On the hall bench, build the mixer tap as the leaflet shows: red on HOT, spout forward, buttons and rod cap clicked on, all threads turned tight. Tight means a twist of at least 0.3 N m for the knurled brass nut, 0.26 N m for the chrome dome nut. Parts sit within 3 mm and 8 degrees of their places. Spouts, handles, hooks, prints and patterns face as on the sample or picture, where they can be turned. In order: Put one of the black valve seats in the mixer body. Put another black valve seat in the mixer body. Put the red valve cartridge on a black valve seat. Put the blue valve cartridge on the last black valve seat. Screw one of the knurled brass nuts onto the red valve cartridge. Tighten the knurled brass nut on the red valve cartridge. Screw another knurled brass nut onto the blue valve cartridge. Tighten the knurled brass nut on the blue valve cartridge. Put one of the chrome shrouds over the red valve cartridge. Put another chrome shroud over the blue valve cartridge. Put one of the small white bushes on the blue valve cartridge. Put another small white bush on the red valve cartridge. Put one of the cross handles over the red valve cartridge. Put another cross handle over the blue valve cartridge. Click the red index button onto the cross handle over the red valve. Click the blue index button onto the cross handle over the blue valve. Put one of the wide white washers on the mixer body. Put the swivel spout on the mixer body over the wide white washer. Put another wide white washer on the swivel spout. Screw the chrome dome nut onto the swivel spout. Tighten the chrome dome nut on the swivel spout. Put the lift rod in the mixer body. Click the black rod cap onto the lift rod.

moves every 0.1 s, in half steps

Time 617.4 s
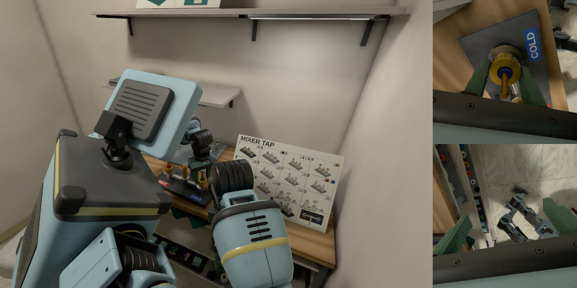C530 R507622333500600500470500404110e518598263 L486655430501600500411501454044e431601485

L500508500
hold
hold
L500504500500528500500
L500504500500560500500
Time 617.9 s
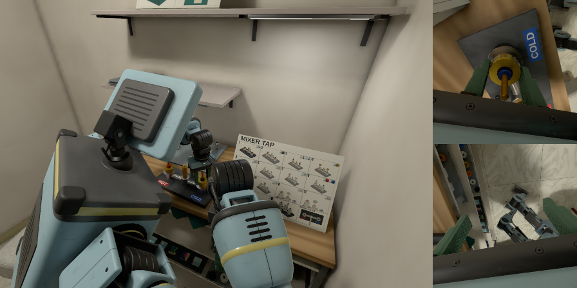C530 R507622333500600500470500404110e518598263 L486656430500600500408500460044e431601485

L498504501500586500500e502504499
L498504501500604500500
L498504501502612499500
L498504501502612499500
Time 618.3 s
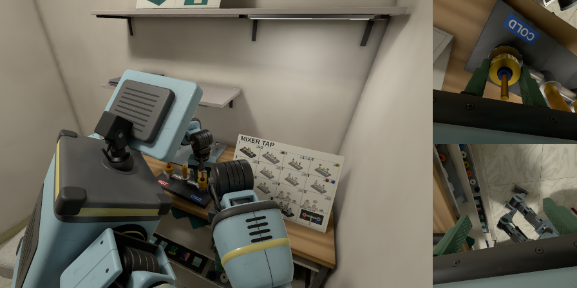C530 R507622333500600500470500404110e518598263 L486656430500600500405500530044e431603486

L500504500502612499500
L500504500502612499500
L498504501500614500500e500506500
L498504501500614500500
